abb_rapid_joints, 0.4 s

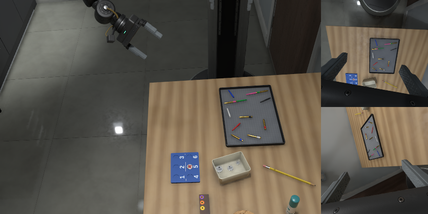R joints 71 66 -60 112 -55 25 147, 506 -248 242, 18 81 -56, 7 -58 -81, 110. L joints 155 -3 -135 99 -29 57 -162, 456 35 394, 0 0 -100, 0 100 0, 110. Torso joints 690. Camera 1509 87 1106, -62 -21 -75, -20 97 -10
T_ROB_R: MoveAbsJ [71.0,65.6,-59.7,112.2,-54.8,25.0,146.7], vmax, fine, tool0;
T_ROB_R: g_MoveTo 110.0;
T_ROB_L: MoveAbsJ [155.1,-3.0,-135.4,99.1,-29.0,57.3,-162.5], vmax, fine, tool0;
T_ROB_L: g_MoveTo 110.0;
Set_torso [690.3];

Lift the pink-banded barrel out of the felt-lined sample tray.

T_ROB_R: MoveAbsJ [74.8,62.4,-63.3,111.7,-54.8,24.8,146.2], vmax, fine, tool0;
T_ROB_L: MoveAbsJ [155.1,-3.0,-135.4,99.2,-29.0,57.2,-162.4], vmax, fine, tool0;
